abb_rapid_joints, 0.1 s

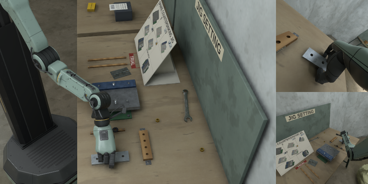R joints -3 23 67 -28 -62 49, 728 -32 1, 3 -2 -100, 78 -62 3, 30, tips 21 22 131, 21 90 133, 8 53 89, -13 49 79. Torso joints 747. Base. Camera 1405 -547 1223, -50 51 -70, 71 70 0
MoveAbsJ [-3.5,23.2,67.0,-27.8,-62.3,48.7], vmax, fine, tool0;
g_MoveTo 30.0;
Set_thumb [20.6,22.1,130.9];
Set_index [21.4,89.9,133.3];
Set_middle [8.1,52.6,88.9];
Set_ring [-13.4,48.6,78.8];
Set_torso [746.6];
Set_base [0.0,0.0,0.0];

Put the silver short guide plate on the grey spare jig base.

MoveAbsJ [-3.5,23.2,65.8,-28.2,-61.5,49.2], vmax, fine, tool0;
g_MoveTo 12.2;
Set_thumb [22.6,36.1,127.9];
Set_index [23.4,76.8,129.3];
Set_middle [8.1,52.5,85.4];
Set_ring [-13.4,48.5,75.8];
